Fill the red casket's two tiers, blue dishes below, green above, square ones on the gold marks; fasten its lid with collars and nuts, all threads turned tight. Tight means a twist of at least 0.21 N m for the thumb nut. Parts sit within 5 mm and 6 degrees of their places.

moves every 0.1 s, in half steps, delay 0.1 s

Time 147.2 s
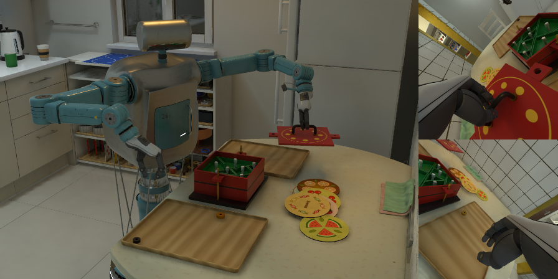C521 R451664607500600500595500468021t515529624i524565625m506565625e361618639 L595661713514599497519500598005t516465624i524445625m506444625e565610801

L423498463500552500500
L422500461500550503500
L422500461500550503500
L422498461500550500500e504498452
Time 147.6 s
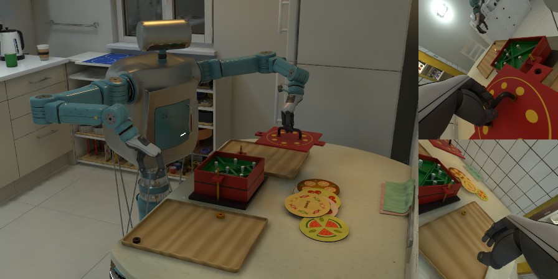C521 R451664607500600500595500468021t515529624i524565625m506565625e361618639 L577661703512599492557500582005t516465624i524445625m506444625e567611792

L422498461500550500500t499490497e503496445
L423498460500550500500e500498439
L424500462500550500500e497500436
L423498463500550500500
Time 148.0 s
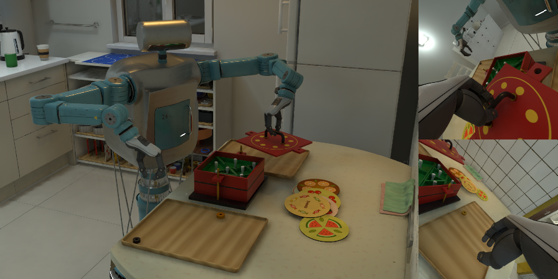C521 R451664607500600500595500468021t515529624i524565625m506565625e361618639 L560661695508599488583500556005t515465624i524445625m506444625e567611779

L422498461501550501500
L423498460501550501500
L423498460500550500500
L422500461500550500500e475500419
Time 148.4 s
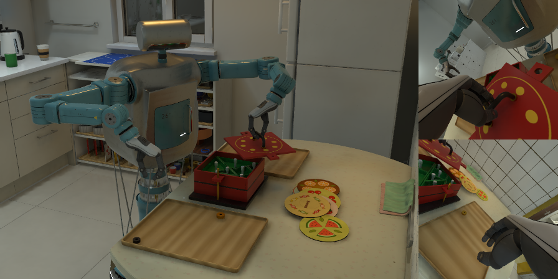C521 R451664607500600500595501468021t515529624i524565625m506565625e361618639 L544661687503599486598500522005t515465624i524445625m506444625e564612763

L422498461500550500500e468496414
L424498462500550500500e462502417
L424498462500550500500e454504414
L424500462500550500500e445500414
